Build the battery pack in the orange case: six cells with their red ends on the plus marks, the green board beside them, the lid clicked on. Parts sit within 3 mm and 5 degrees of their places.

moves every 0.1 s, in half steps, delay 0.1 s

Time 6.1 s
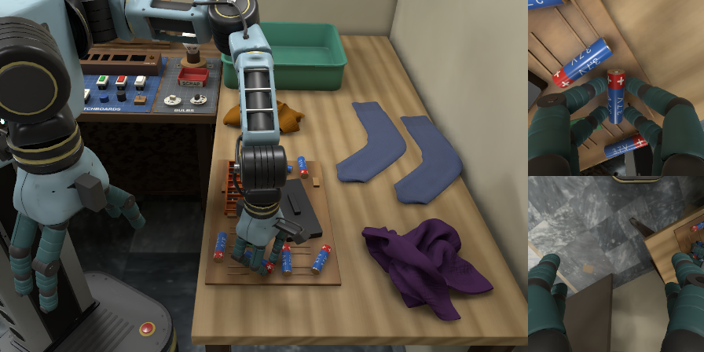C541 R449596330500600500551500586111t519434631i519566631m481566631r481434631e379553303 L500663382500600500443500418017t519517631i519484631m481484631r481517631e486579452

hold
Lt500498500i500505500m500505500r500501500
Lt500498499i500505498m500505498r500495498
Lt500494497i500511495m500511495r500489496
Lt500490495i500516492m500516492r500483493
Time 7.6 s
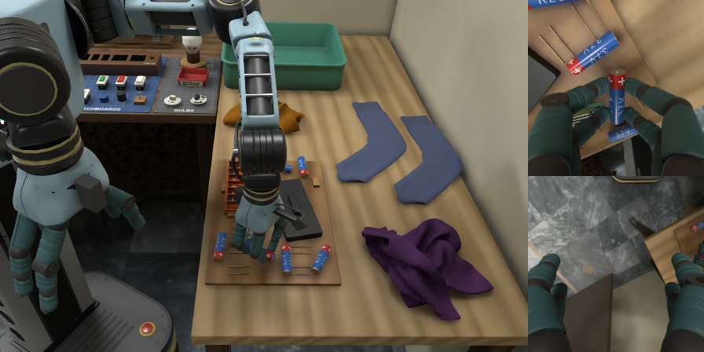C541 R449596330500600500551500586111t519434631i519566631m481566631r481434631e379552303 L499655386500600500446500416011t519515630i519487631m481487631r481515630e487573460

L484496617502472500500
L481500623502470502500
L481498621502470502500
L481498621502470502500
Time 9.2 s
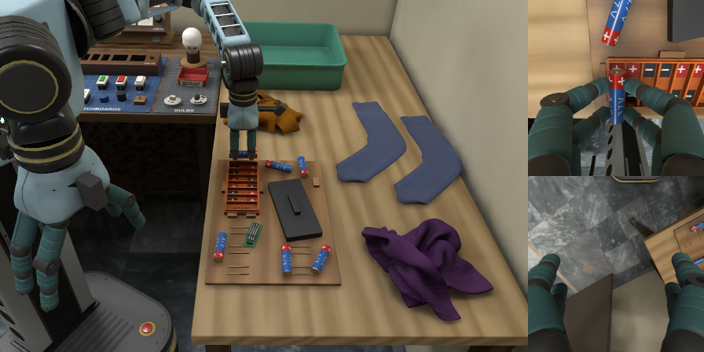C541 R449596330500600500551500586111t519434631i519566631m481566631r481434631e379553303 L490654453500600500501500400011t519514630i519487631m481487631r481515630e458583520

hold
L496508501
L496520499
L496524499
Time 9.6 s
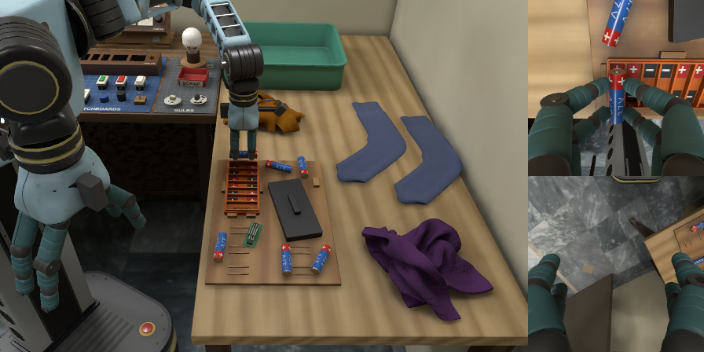C541 R449596330500600500551500586111t519434631i519566631m481566631r481434631e379553303 L490655453500600500501500400011t519514630i519487631m481487631r481515630e458583520

L498522500
L498516500500500500500
L498512500t500494498i500510496m500510496r500488496
Lt500498500i500504499m500504499r500496499
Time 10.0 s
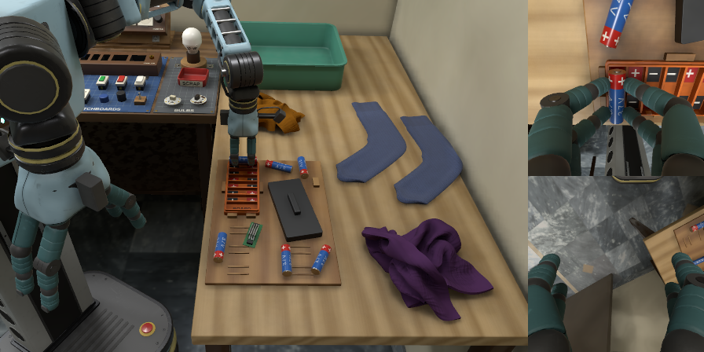C541 R450596330500600500551500586111t519434631i519566631m481566631r481434631e379553303 L490659453500600500501500400011t519514630i519487631m481487631r481515630e459583519

L498502500t500501500i500499500m500499500r500501500
Lt500502500i500498500m500498500r500502500
L498496500
L498488500
L496478499t500497501i500504500r500496500
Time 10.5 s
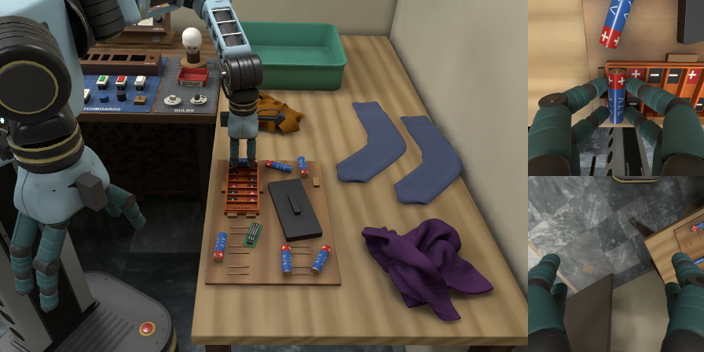C541 R449596330500600500551500586111t519434631i519566631m481566631r481434631e379553303 L490660453500600500501500400016t519517630i519485631m481485631r481517631e459583519

L496478499
L498482500t500496500i500504500r500496500
L498488500t500495500i500504500r500496500
Lt500495500i500504500r500496500
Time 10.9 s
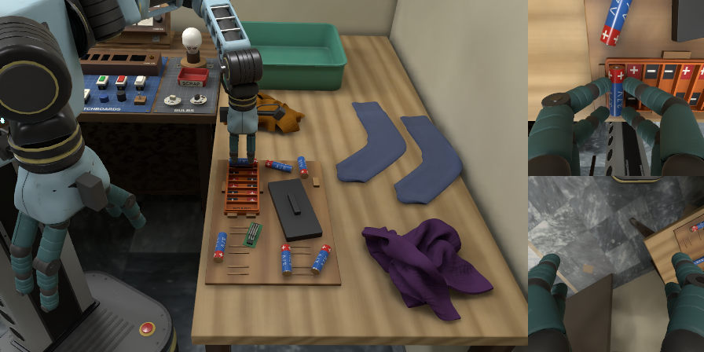C541 R449596330500600500551500586111t519434631i519566631m481566631r481434631e379553303 L490656453500600500501500400008t519513631i519489631m481485631r481513631e458583520

Lt500495500i500504500r500496500
L498502500t500495500i500504500r500496500
L498506500t500495500i500504500r500496500
L498512500r500496500
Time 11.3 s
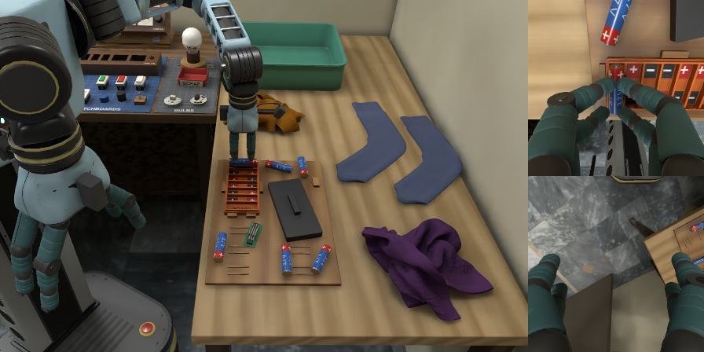C541 R449596330500600500551500586111t519434631i519566631m481566631r481434631e379553303 L490656453500600500501500400000t519507631i519493631m481485631r481509631e458583520

L498516502t500499500i500502500m500501500r500499500
L498520502t500496498i500506497m500506498r500496498
L498520502t500494497i500509496m500508497r500494497
L498520502i500510496m500508498r500493497
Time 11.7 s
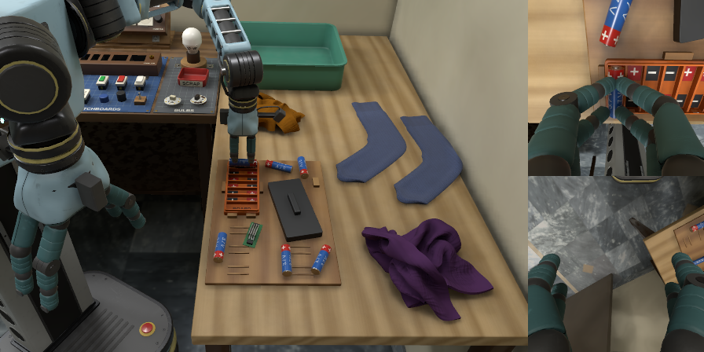C541 R449596330500600500551500586111t519434631i519566631m481566631r481434631e379552303 L490658453500600500501500400000t519506632i519493632m481486631r481506630e459583519

L498522502
L497522504
L497522504m500503499
hold
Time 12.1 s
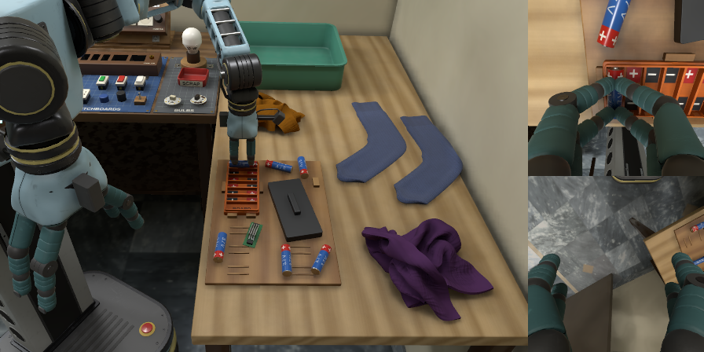C541 R449596330500600500551500586111t519434631i519566631m481566631r481434631e379553303 L490660452501600500501500400000t519506631i519492632m481491629r481506630e460583519

hold
Lt500494498
hold
L499516504
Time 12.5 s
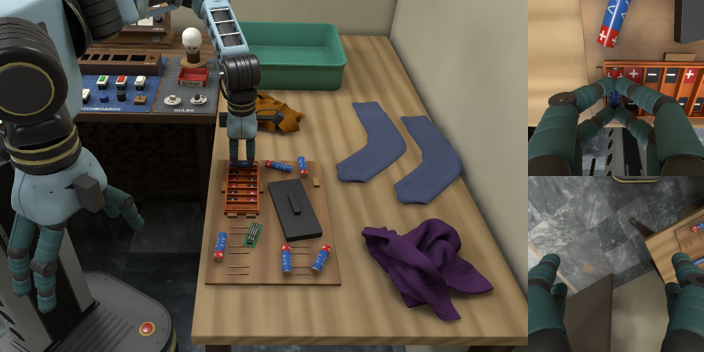C541 R449596330500600500551500586111t519434631i519566631m481566631r481434631e379553303 L490660452501600500501500400000t519506631i519492632m481491629r481506630e460583519

L499498504t500498499i500506497m500500499r500498499
L501480504499504504500t500506500i500498499m500495501r500506500
L514464502500518502500t500510500i500492500m500492502r500511501
L528456501500538502500t500510500i500490500r500511501
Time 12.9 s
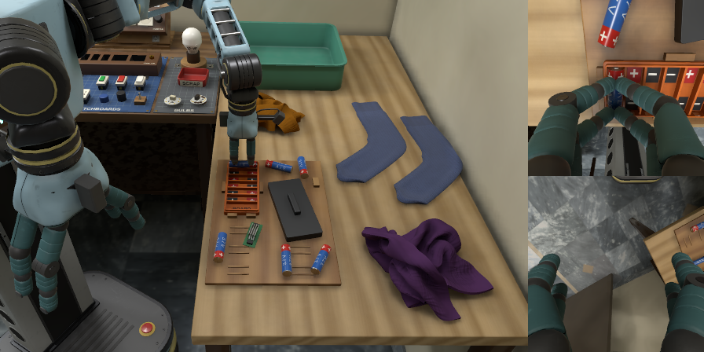C541 R450596330500600500551500586111t519434631i519566631m481566631r481434631e379553303 L491658452500600500499500400000t519508631i519492631m481489629r481507630e459583520

L549464500500564500500m500495501
L565478499500586500500
L577490499500600500500
L582496498500604500500
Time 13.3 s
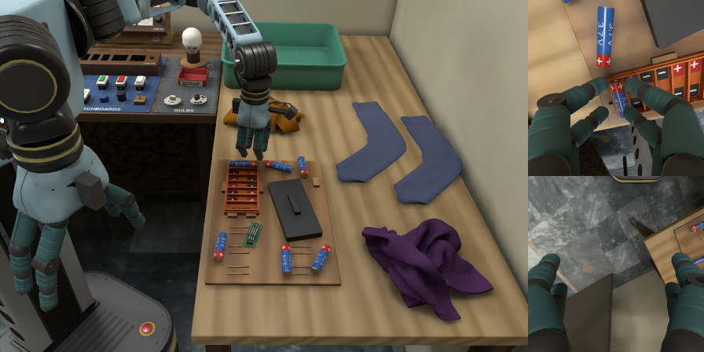C541 R449596330500600500551500586111t519434631i519566631m481566631r481434631e379553303 L498653453500600500466500406017t519517631i519484631m481484631r481516631e461581518

L584498498500604498500
L579498499500604498500
L573498500500598498500
L565498499500586498500
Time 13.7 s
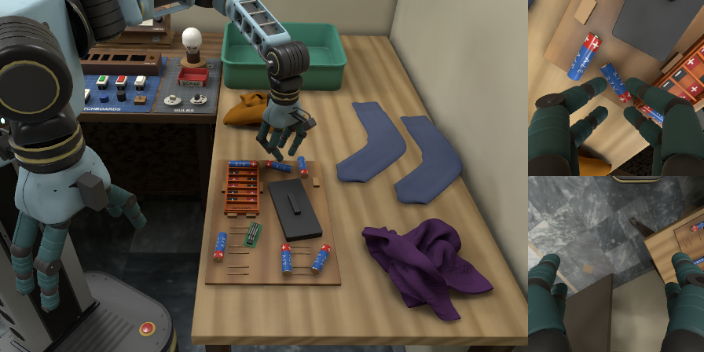C541 R450596330500600500551500586111t519434631i519566631m481566631r481434631e379552303 L513652452499600500417499445018t519517631i519483631m481483631r481517631e468579511

L553498499500568498500
L539498499500552498500
L520498499500530498500
L506498499500514500500
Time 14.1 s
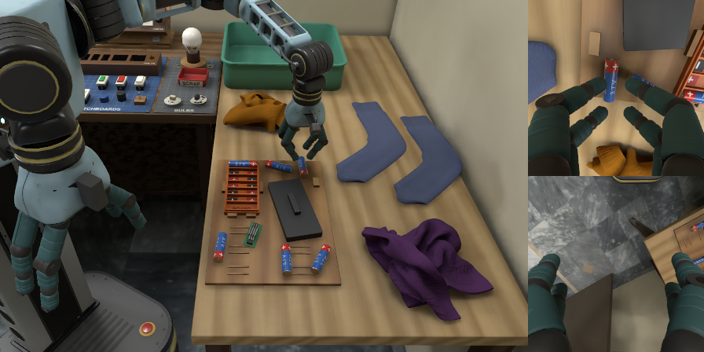C541 R450596330500600500551500586111t519434631i519566631m481566631r481434631e379552303 L524652452499600501401499488018t519517631i519483631m481483631r481517631e473578506

hold
hold
hold
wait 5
L498524498498500498500
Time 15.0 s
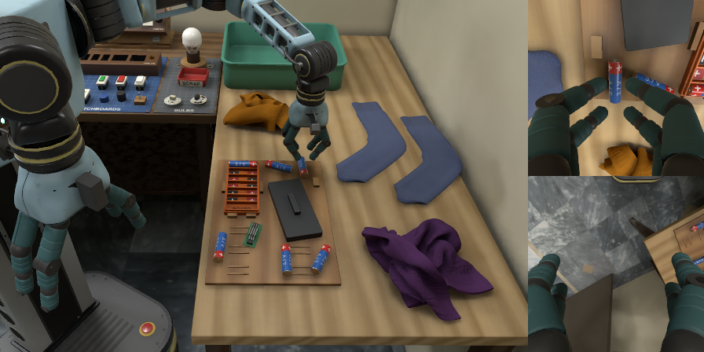C541 R449596330500600500551500586111t519434631i519566631m481566631r481434631e379552303 L525652452499600501400499494018t519517631i519483631m481483631r481517631e473578505

L500548498e508504487
L500554500
L500540500
L498524500
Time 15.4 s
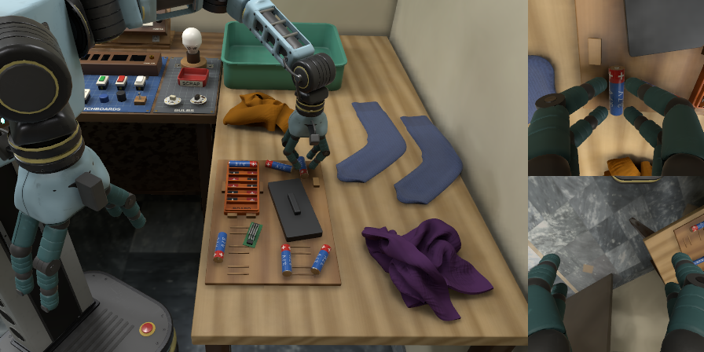C541 R450596330500600500551500586111t519434631i519566631m481566631r481434631e379553303 L525661452500600500400500494018t519517631i519483631m481483631r481517631e475579503

L496514499
L496508499
hold
hold
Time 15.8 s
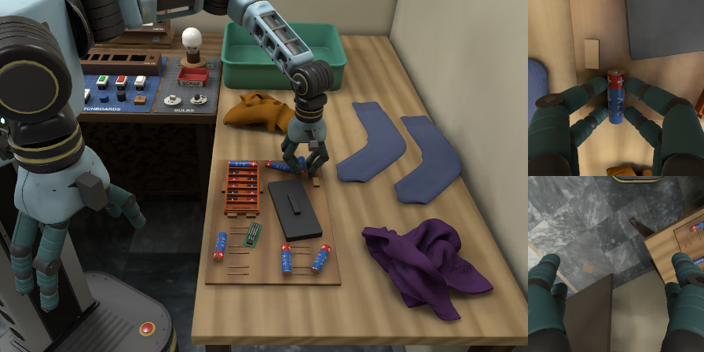C541 R449596330500600500551500586111t519434631i519566631m481566631r481434631e379552303 L525663452500600500400500494018t519517631i519483631m481483631r481517631e475580503

hold
Lt500496500i500504500m500505500r500496500
hold
Lt500496500i500504500r500496500
Lt500498499i500504498m500504498r500496498
Lt500494498i500510496m500510496r500490496
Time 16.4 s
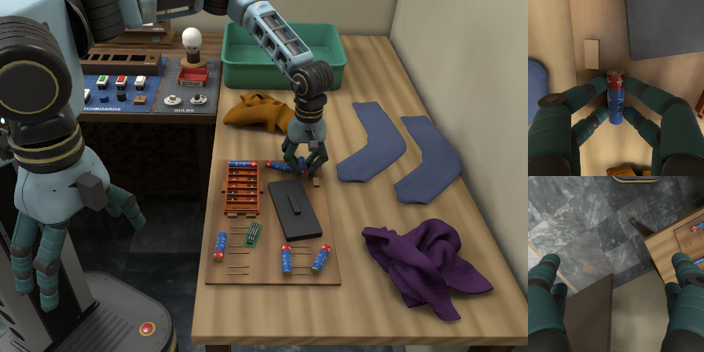C541 R449596330500600500551500586111t519434631i519566631m481566631r481434631e379553303 L525663452500600500400500494014t519515631i519484631m481485632r481515631e475580503

Lt500491496i500516493m500516493r500485493
Lt500490496m500516493r500484494
Lr500485494
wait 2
L498480500
L496462499500496500500
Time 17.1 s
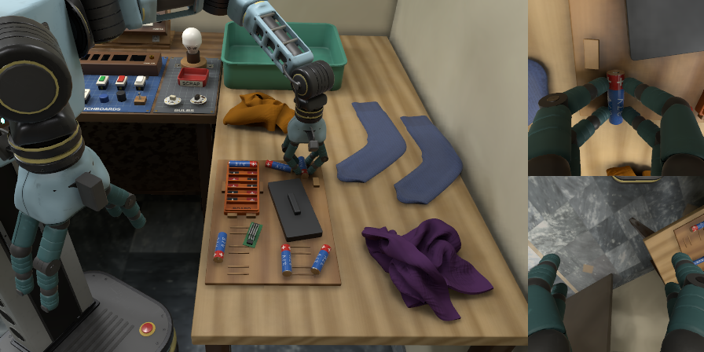C541 R449596330500600500551500586111t519434631i519566631m481566631r481434631e379553303 L525663452500600500400500494012t519514631i519486630m481486631r481514631e475580503

L484452499500482500500
L466456496500462500500
L444470493500436500500
L429484488500414500500
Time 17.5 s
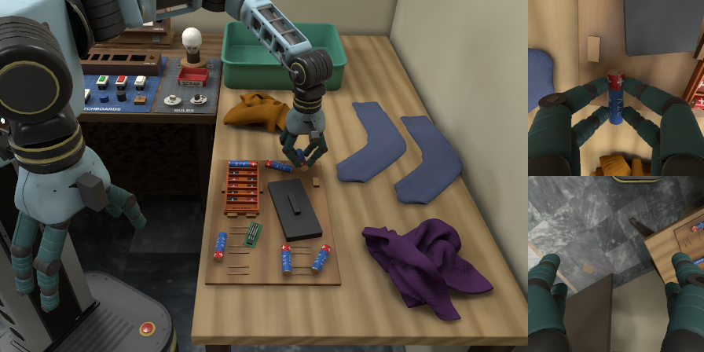C541 R449596330500600500551500586111t519434631i519566631m481566631r481434631e379553303 L522655451500600500402500479012t519514630i519486630m481486631r481514631e472579507

L419496488500402500500
L417500488498396500500
L415500487498396500500
L417500488498396502500
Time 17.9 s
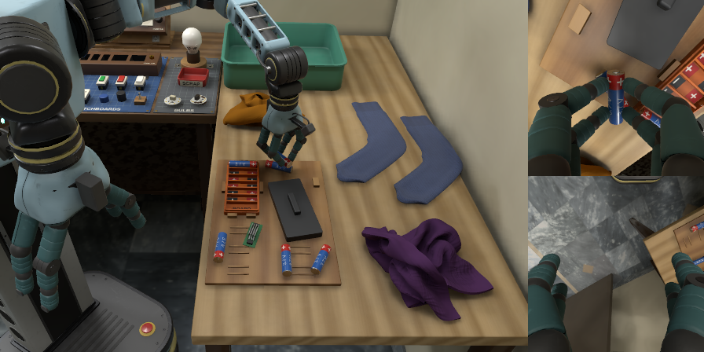C541 R449596330500600500551500586111t519434631i519566631m481566631r481434631e379553303 L508654449501600500431501428011t519514630i519486630m481486631r481514631e467580513

L421498488500404502500
L431498490500414502500
L442500492500430502500
L458500495500448502500
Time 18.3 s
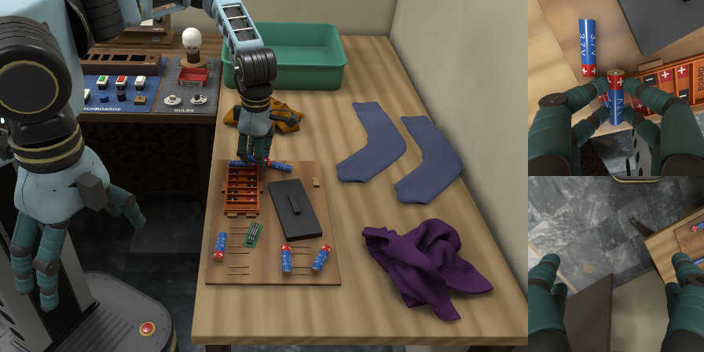C541 R449596330500600500551500586111t519434631i519566631m481566631r481434631e379553303 L496654447501600500476500403011t519514630i519486630m481486631r481514631e464581515

L474500496500470502500
hold
L496498499
hold
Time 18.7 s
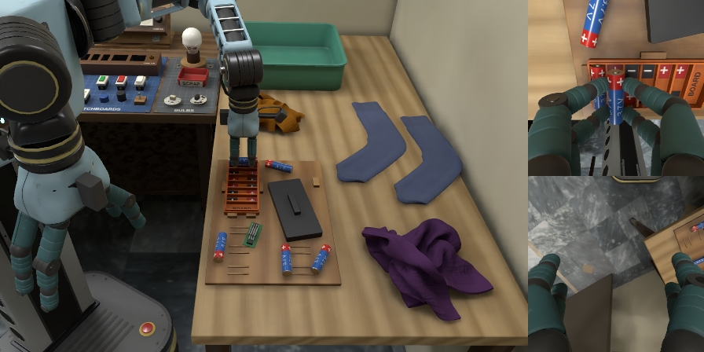C541 R449596330500600500551500586111t519434631i519566631m481566631r481434631e379553303 L491655447500600500500500400011t519514630i519486630m481486631r481514631e463582516

L498498500500500500500
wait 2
L498506502
L498516502500502500500
L498520502
L498520502
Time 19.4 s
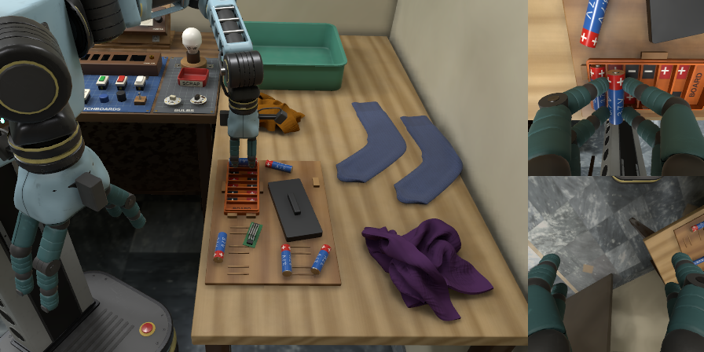C541 R449596330500600500551500586111t519434631i519566631m481566631r481434631e379553303 L491656447500600500500500400011t519514630i519486630m481486631r481514631e463582516

L496516501
L496512499t500493497i500511495m500511495r500489495
L498506500t500498499i500504499m500504499r500496499
Lt500501500i500499500m500499500r500501500
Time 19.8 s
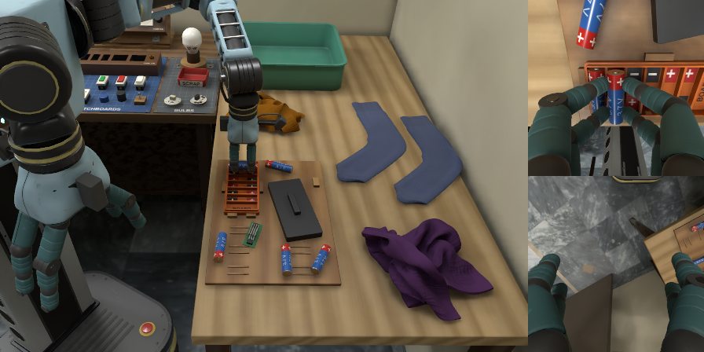C541 R449596330500600500551500586111t519434631i519566631m481566631r481434631e379553303 L490659447500600500499500400012t519514630i519486630m481486631r481514631e464582515

Lt500502500i500497500m500497500r500502500
L498496500t500502500r500502500
L498490502500498500500m500498500
L496482501t500496501i500503501m500503501r500496501
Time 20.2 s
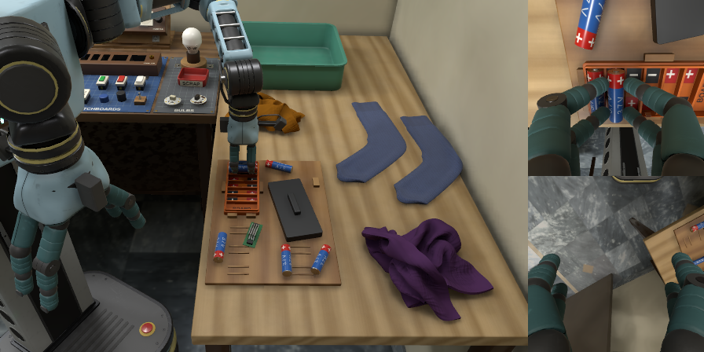C541 R449596330500600500551500586111t519434631i519566631m481566631r481434631e379553303 L490659447500600500499500400014t519515630i519485630m481485630r481516631e464582515

L496480501t500496501i500503501
L496482499t500496500i500504500r500495500
L498488500t500494500i500505500m500505500r500494500
L498492500i500505500m500506500r500494500
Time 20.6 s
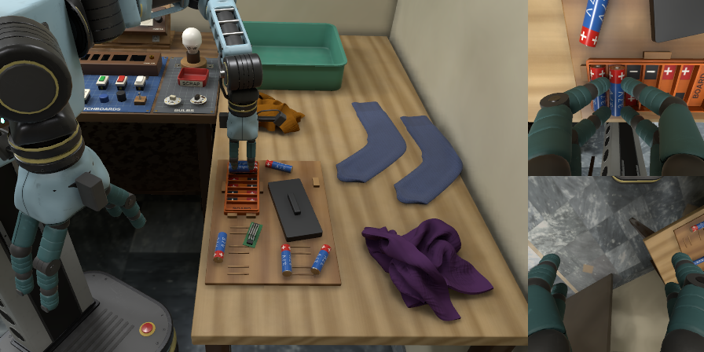C541 R449596330500600500551500586111t519434631i519566631m481566631r481434631e379553303 L490656447500600500500500400010t519512631i519486631m481487631r481513631e463582516

L498498500t500495500i500505500r500494500
L498502500t500495500i500505500m500506500r500495500
L498508502i500505500
L498512502t500498499i500503499m500504498r500496498
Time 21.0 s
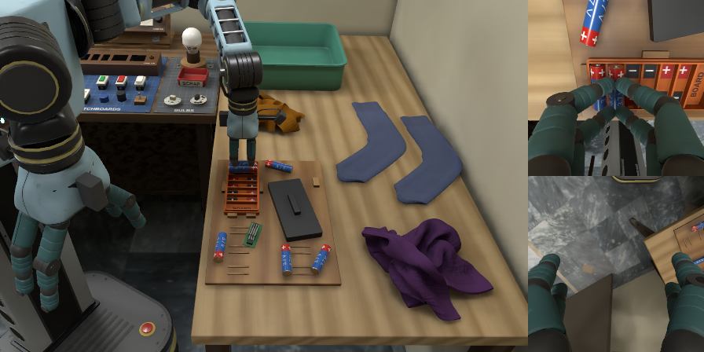C541 R449596330500600500551500586111t519434631i519566631m481566631r481434631e379553303 L490656447500600500500500400000t519506631i519492631m481493632r481507632e463582516

L498516500t500496498i500506498m500507497r500493497
L498518500t500495498i500507497m500507497r500492497
L498520502t500493498i500509496m500510496r500489496
L498522502
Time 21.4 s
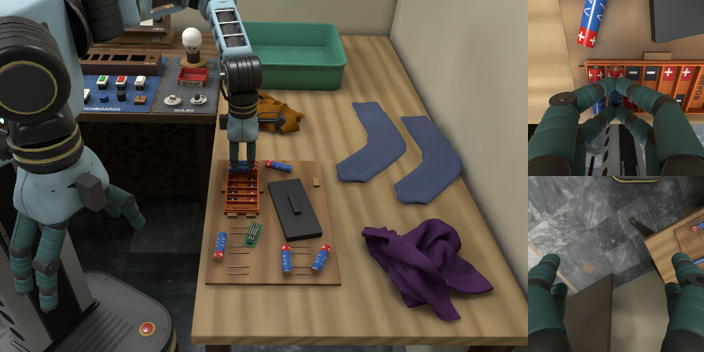C541 R449596330500600500551500586111t519434631i519566631m481566631r481434631e379552303 L490658447500600500500500400000t519505631i519493631m481494631r481506632e464582516

L498522502t500493497r500489495
L500522502e509496493
hold
hold
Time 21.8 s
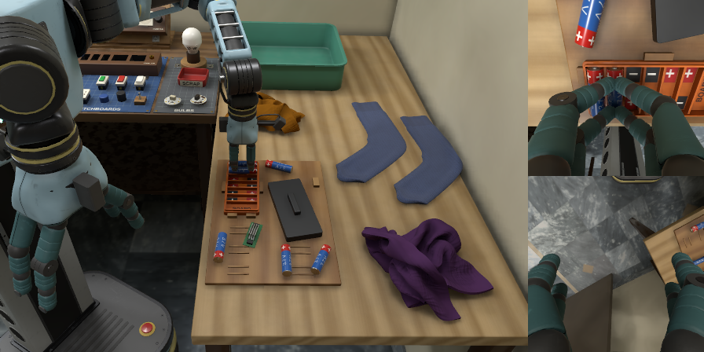C541 R449596330500600500551500586111t519434631i519566631m481566631r481434631e379552302 L490659447500600500500500400000t519504631i519492631m481493632r481505631e464582515

hold
hold
hold
L499502504t500496498i500508496m500509496r500492496
L503484505t500503499i500501498m500502498r500500498
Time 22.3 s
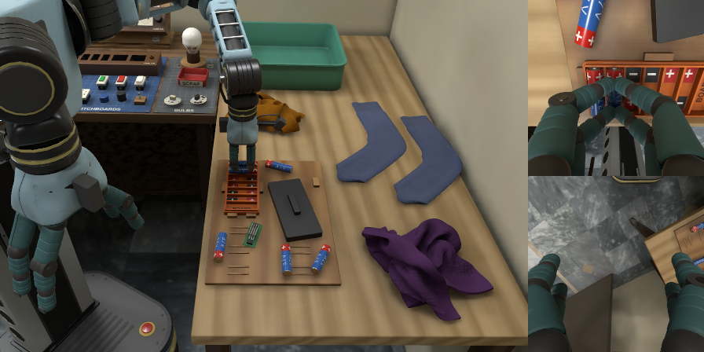C541 R449596330500600500551500586111t519434631i519566631m481566631r481434631e379552302 L490659447500600500500500400000t519505631i519492631m481493632r481505631e464582515

L523466510500510500500t500510500i500493500m500493500r500509500
L546456514500524498500t500512500i500490500m500490500r500511500
L572464520500538498500
L589476523500546498500r500506500
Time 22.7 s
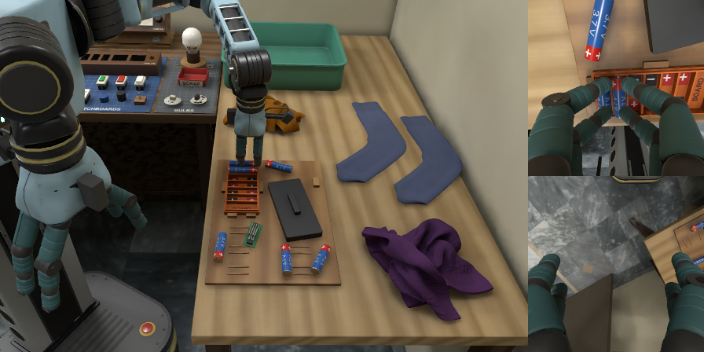C541 R450596330500600500551500586111t519434631i519566631m481566631r481434631e379552302 L496654448500600500491500400012t519514631i519486631m481487631r481513631e463581516

L585488523500542500500
L568496520500534500500
L537498510500520498500
L513498504
